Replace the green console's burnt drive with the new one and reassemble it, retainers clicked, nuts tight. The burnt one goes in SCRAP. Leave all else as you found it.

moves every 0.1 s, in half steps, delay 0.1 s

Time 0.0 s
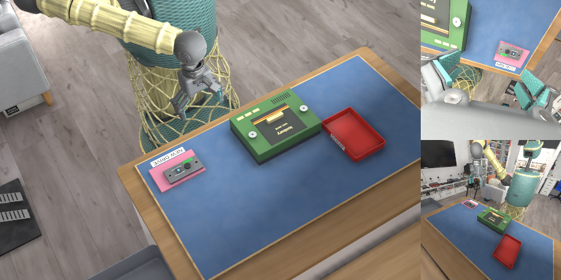C551 R475790515500600500414500450112e366717566

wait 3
Re500492496
Re501486494
R502502502e501482494
Re501482494
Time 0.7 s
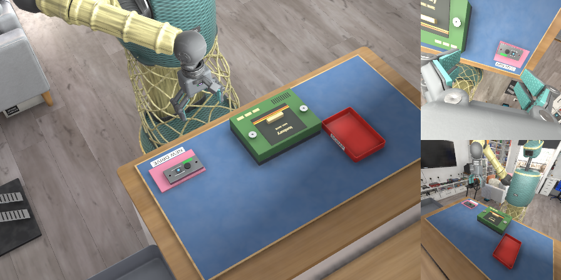C551 R475790515500600500414500450112e366714566

Re501478492
Re501474492
Re501472490
Re501470490
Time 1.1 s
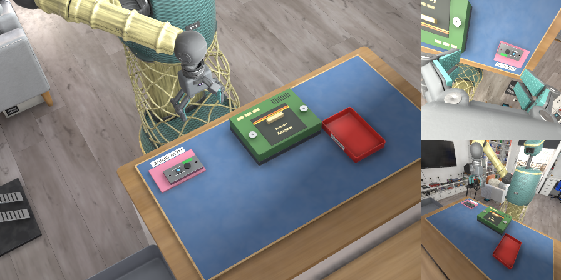C551 R475790515500600500414500449112e367709564

Re501470488
Re501470488
Re503468488
Re503468490
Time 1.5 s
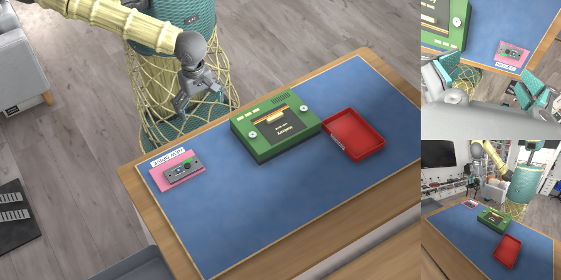C551 R475790515500600500414500450112e367702561

Re503470490
Re503472490
Re503472490
R500498502e503472490
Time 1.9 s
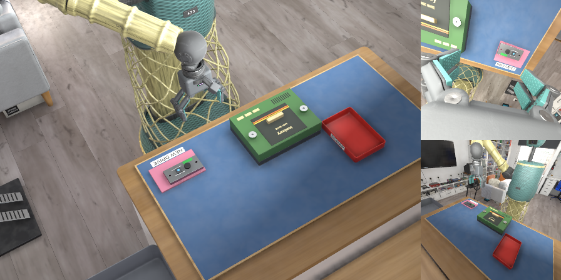C551 R475790515500600500414500449112e369696559

Re503472488
Re505470489
Re505472489
Re505478493
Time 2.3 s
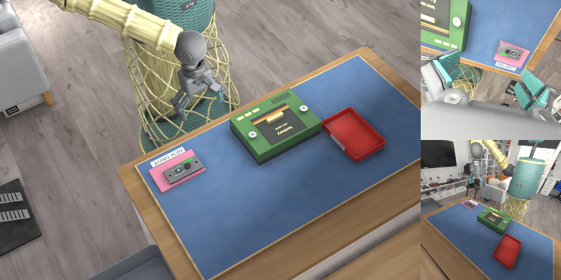C551 R475790515500600500414500450112e370689557

R500498500e503484494
Re500490496
hold
hold
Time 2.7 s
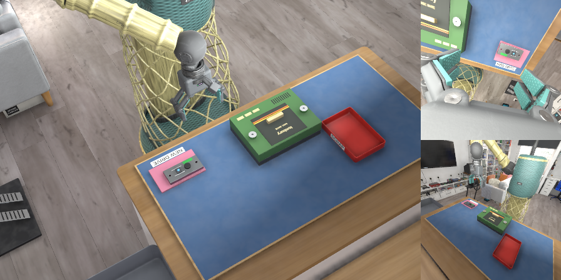C551 R475790515500600500414500449112e370687556

hold
hold
R518498504500536500460
R536498506500574500460e558460517
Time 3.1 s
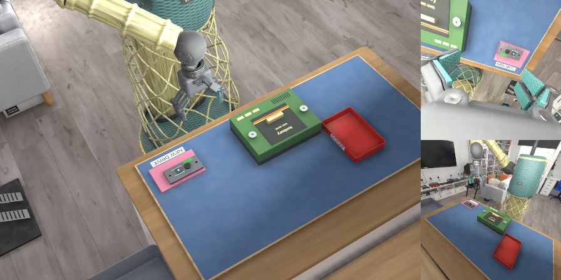C551 R476790515501600500409501459110e372685556

R549498508500592502460e578452523
R553498508500600500460e587450530
R551498508500606500468e590450536
R549498508500606500500e592454541
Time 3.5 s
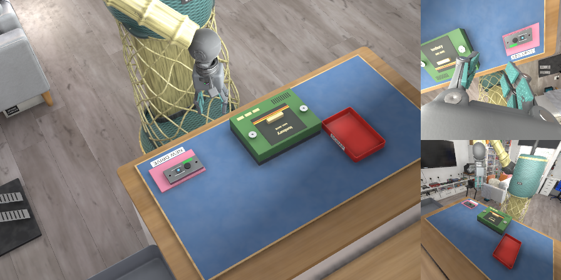C551 R487790517500600500405500531037e391675563

R549500508500606500500e596458543
R552502506498606500500e599462546
R551506508498606500500e601468548
R547512507500606500500e603476550
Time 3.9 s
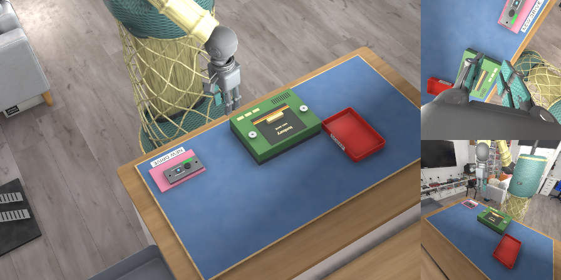C551 R498791519500600500456500590037e413667573

R546518505500606500500e605484550
R544524505500606500500e605492548
R540530505498606500500e603498546
R532536506498602500500e601504546
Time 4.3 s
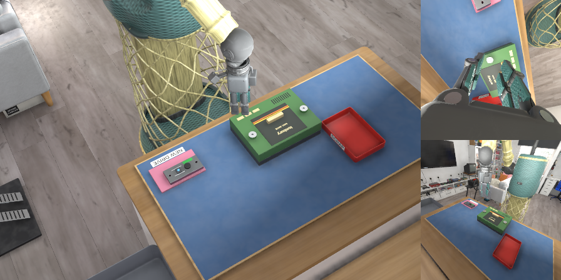C551 R507796520500600500534500594037e435665583

R526546505500580500500e609514549
R520554502500554500500e615524551
R514556502500528500500e594528537
R508550501e562526517
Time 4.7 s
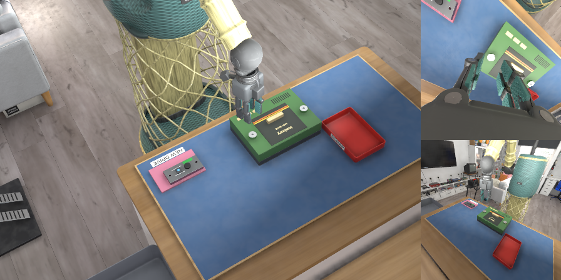C551 R512807521500600501571500570037e458670593

R500536500498500500500e532518502
R498522500
R500510502
R502504502500500500500
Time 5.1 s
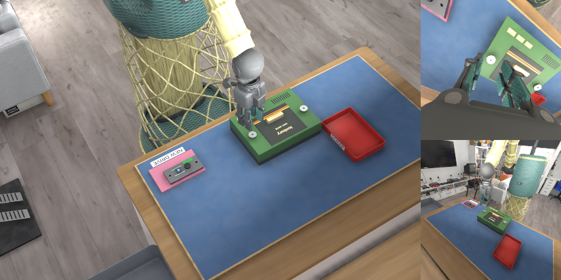C551 R512813521500600500571500570037e462672593

hold
R500500500
hold
hold
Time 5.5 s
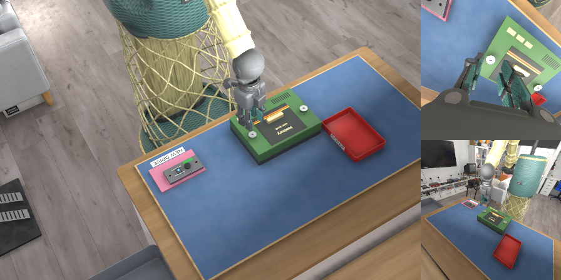C551 R512813521500600500571500570037e463672593

R502524498
R502550496
R502566496
R502564498e540538488
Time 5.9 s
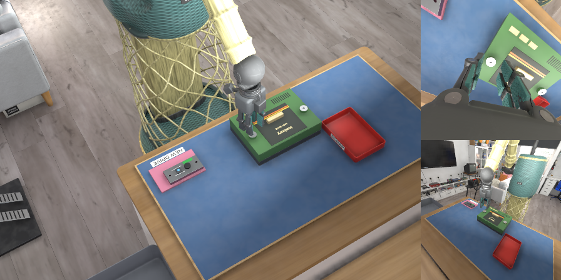C551 R513822520500600500571500570037e466677589

R500548500
R500528502
R500514500
R500508500
